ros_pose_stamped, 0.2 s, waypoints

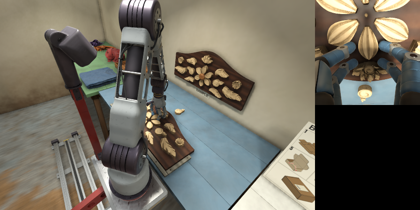R 633 264 44, 0 1 -100, 4 100 1, 40, tips 18 -28 146, 18 28 147, -18 28 147, -18 -27 146. Base. Camera 203 -312 669, 47 64 -60, 81 -58 1
pose: {position: {x: 0.6331, y: 0.2641, z: 0.0442}, orientation: {x: 0.021, y: 1.000, z: 0.003, w: 0.000}}
gripper: {position: 0.0401}
thumb: {thumb_x: 0.0182, thumb_y: -0.0280, thumb_z: 0.1461}
index: {index_x: 0.0184, index_y: 0.0281, index_z: 0.1467}
middle: {middle_x: -0.0184, middle_y: 0.0276, middle_z: 0.1468}
ring: {ring_x: -0.0184, ring_y: -0.0274, ring_z: 0.1463}
base: {forward: 0.0000, left: 0.0000, turn_left: 0.000}

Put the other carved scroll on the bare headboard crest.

pose: {position: {x: 0.6382, y: 0.2637, z: 0.0622}, orientation: {x: 0.021, y: 1.000, z: 0.003, w: 0.000}}
gripper: {position: 0.0467}
thumb: {thumb_x: 0.0182, thumb_y: -0.0320, thumb_z: 0.1471}
index: {index_x: 0.0184, index_y: 0.0321, index_z: 0.1467}
middle: {middle_x: -0.0184, middle_y: 0.0316, middle_z: 0.1468}
ring: {ring_x: -0.0184, ring_y: -0.0314, ring_z: 0.1473}
base: {forward: 0.0000, left: 0.0002, turn_left: 0.000}
